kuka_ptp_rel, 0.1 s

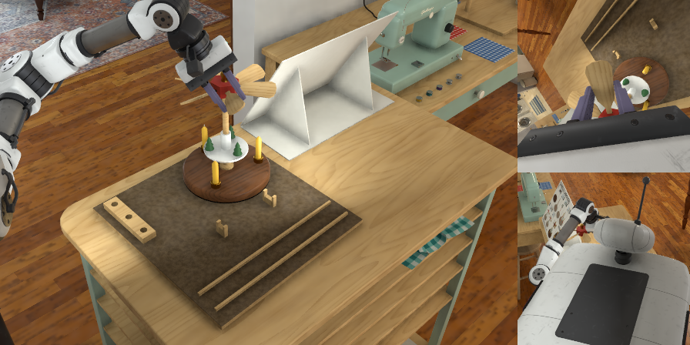R joints -88 93 60 106 83 88 60, 698 251 272, 50 -9 -86, -86 -18 -48, 34. Torso joints 649. Base. Camera 594 -786 947, 12 76 -64, 99 -14 2

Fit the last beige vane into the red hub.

PTP_REL {A1 0.04, A2 -1.48, A3 -0.25, A4 0.48, A5 1.17, A6 0.62, A7 0.17}
GRIP(0.7)
SET_torso({t1 6.0})
